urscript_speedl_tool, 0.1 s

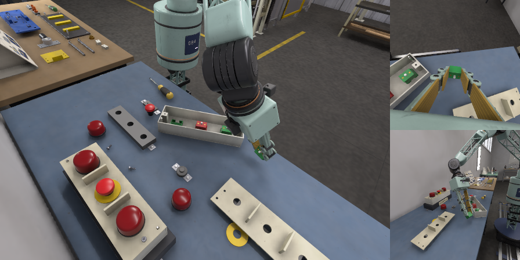R 249 470 367, 50 86 11, 43 -13 -90, 39. Base. Camera 569, 6 74 68, 100 -8 0

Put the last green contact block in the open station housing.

speedl(in_tool([-0.020, -0.020, -0.024, 0.09, -0.85, -0.43]), a=5)
rq_move(215)
set_base([0.000, 0.000, 0.00])
